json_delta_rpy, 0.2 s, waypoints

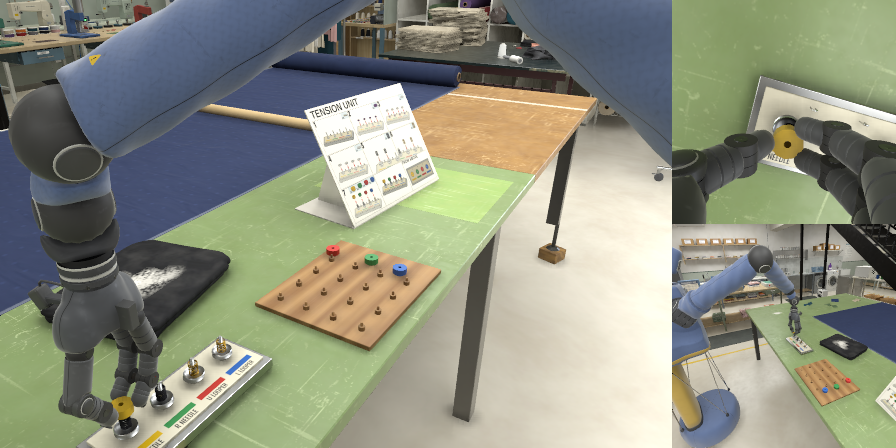R 791 -374 933, 0 0 -100, 3 -100 0, 17, tips 0 -20 176, 15 18 177, -15 20 177. Base. Camera 358 16 1422, 31 -85 -43, -94 -35 0

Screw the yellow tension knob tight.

{"arm": {"position": {"x": -0.8, "y": -0.8, "z": -1.2}, "rotation": {"roll": -0.4, "pitch": -0.2, "yaw": -25.5}, "grip": 0.02, "thumb": {"thumb_x": 0.0, "thumb_y": 6.4, "thumb_z": -2.0}, "index": {"index_x": 0.0, "index_y": -4.5, "index_z": -1.3}, "middle": {"middle_x": 0.0, "middle_y": -4.1, "middle_z": -1.0}}, "base": {"forward": 0.0, "left": 0.1, "turn_left": 0.0}}
